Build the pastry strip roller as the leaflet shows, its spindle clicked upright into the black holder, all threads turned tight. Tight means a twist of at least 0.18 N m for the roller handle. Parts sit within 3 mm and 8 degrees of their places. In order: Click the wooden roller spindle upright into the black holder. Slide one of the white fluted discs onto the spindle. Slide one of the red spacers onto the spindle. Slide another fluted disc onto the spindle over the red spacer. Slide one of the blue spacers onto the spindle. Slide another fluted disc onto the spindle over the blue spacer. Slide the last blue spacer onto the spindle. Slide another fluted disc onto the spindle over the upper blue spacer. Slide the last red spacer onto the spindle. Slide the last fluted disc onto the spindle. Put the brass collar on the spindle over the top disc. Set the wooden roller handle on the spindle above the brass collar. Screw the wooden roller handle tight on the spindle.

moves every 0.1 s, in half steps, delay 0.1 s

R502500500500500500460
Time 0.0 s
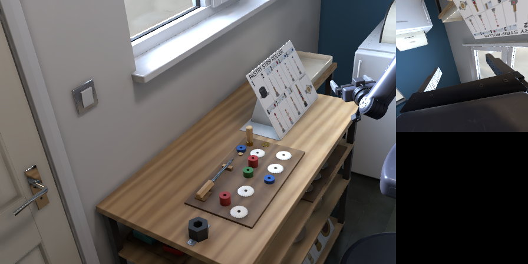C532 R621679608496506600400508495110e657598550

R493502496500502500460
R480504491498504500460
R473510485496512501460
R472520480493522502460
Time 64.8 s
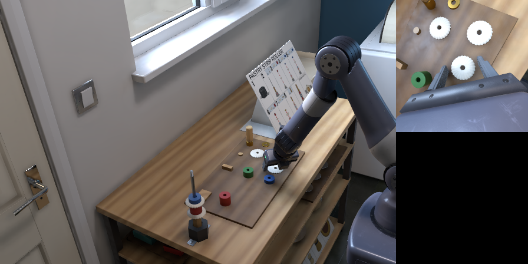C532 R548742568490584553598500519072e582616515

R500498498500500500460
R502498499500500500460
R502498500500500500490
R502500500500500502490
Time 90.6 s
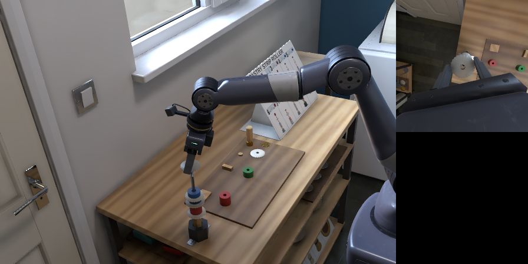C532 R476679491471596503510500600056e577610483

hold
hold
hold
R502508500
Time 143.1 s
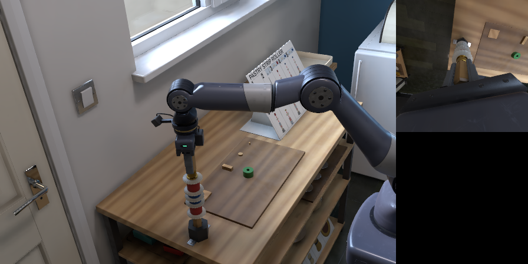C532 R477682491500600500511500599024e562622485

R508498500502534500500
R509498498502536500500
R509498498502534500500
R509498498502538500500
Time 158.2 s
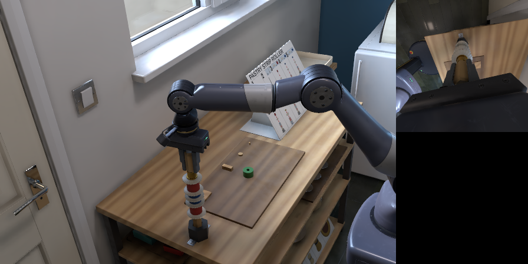C532 R478682490500600500414500551024e563622484

R506498501500608502500
R506498501500606502500
R506498501501606502500
R506498501501606502500
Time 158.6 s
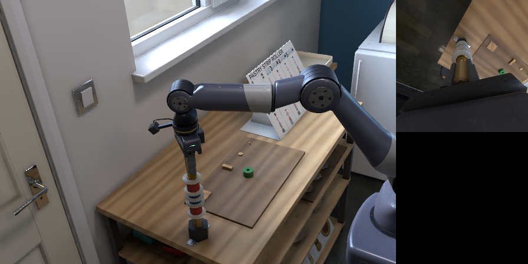C532 R478682491501600500479500598024e562622485

R506498501501608502500
R506498500501610502500
R506498500501608502500
R506498500501608502500
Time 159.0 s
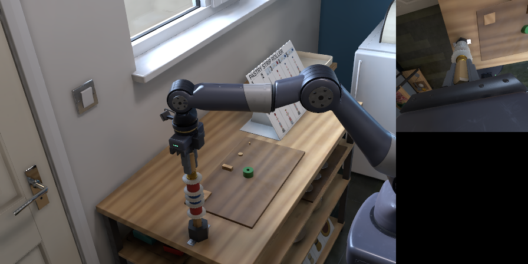C532 R478683491500600499557500582024e562622485

R506498500502608500500
R506498500502610500500
R506498500502606500500
R504498499502604500500
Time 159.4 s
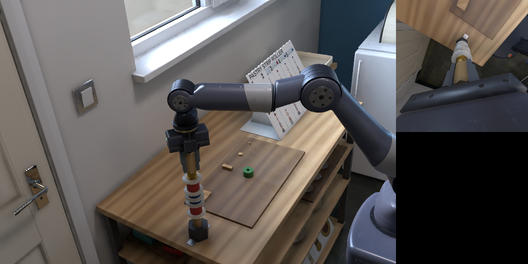C532 R478683491500600499599500515024e563622485

R504498499502588500500
R504498499502562500500
R504498499502534500500
hold
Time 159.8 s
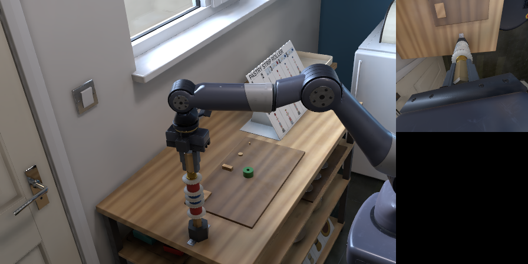C532 R478683491500600499592500461024e563622485

hold
R504498501500500500500
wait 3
R502498500500500500526
hold
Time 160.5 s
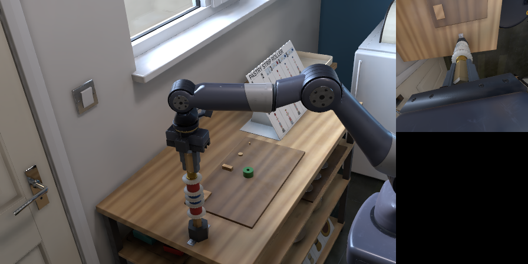C532 R478683491500600499591500459024e563622485

hold
hold
R504498501
hold
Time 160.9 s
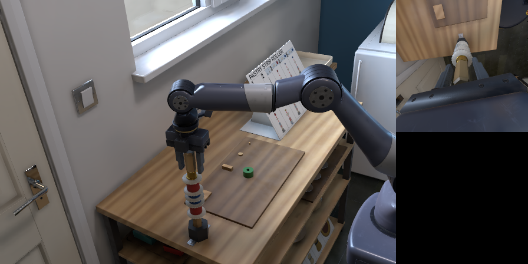C532 R478683491500600499591500459049e562622485

R504496501
R504486499502502500500
R504472499
R502448499
R502424500
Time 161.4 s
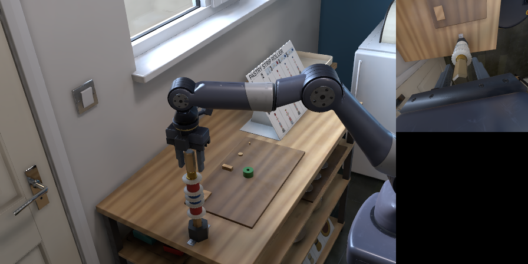C532 R478680491500600500591500458050e563621484

R509418504500494502500
R519424507499488504500
R534440504497482503500
R550462498496476501500
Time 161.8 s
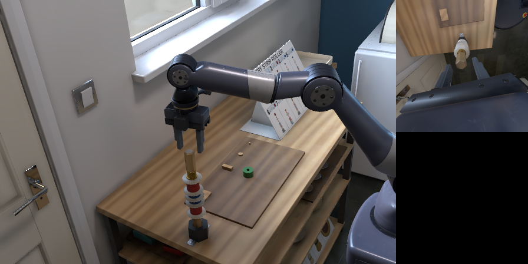C532 R480663491498600500593502462050e564620485

R564480493494472500500
R573492490494468500500
R577504489494466499500
R582512488494468499500
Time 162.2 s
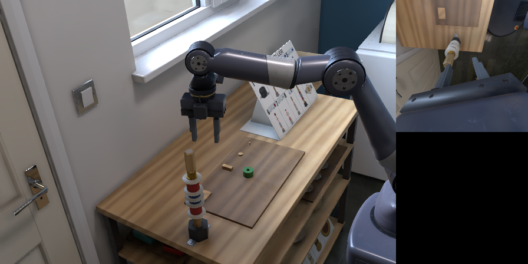C532 R492658490498600495598501482050e577610484

R579514489494472499500
R575510490496478499500
R555504493498486500500
R534498496
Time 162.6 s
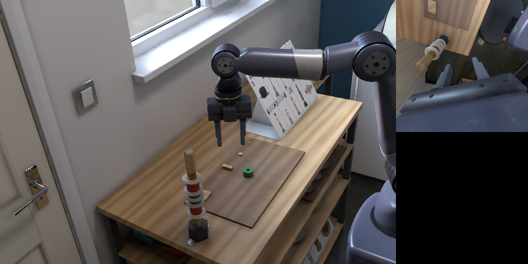C532 R509661488500600492600500504050e593602483

R516498500500498500500
hold
hold
R502500500
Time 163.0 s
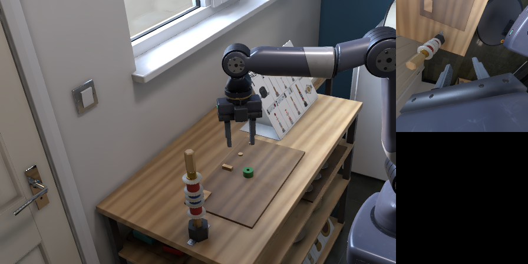C532 R513661487500600491600501507050e598601482

hold
hold
hold
hold
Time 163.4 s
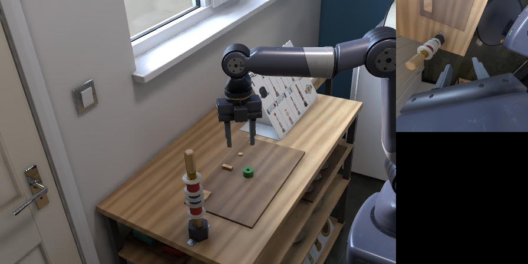C532 R513661487500600491600500507050e597601482

hold
hold
hold
hold
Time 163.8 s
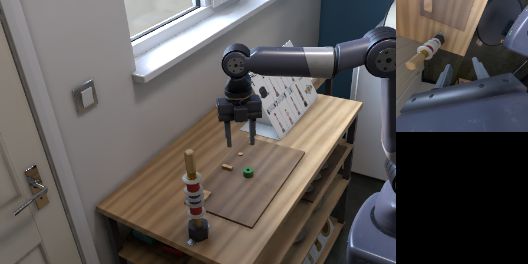C532 R513661487500600491600500507050e597601482

done
